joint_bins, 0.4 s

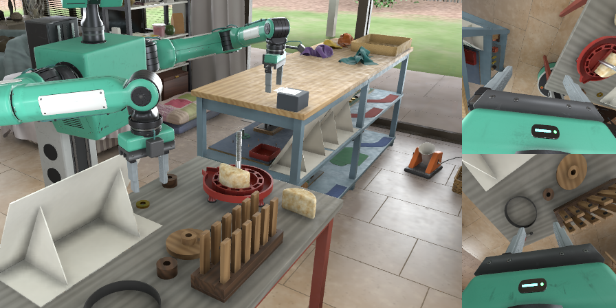R joints 121 67 -111 96 -78 97 -125, 563 -466 296, 0 1 -100, 47 88 0, 60. L joints 97 62 -79 102 97 -106 41, 560 373 305, 0 0 -100, 0 -100 0, 110. Torso joints 581. Base. Camera 1084 -1214 768, -37 84 -41, 91 41 2

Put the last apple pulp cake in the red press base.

128 127 128 128 128 128 129 138 128 129 128 128 128 128 127 255 128 138 105 121
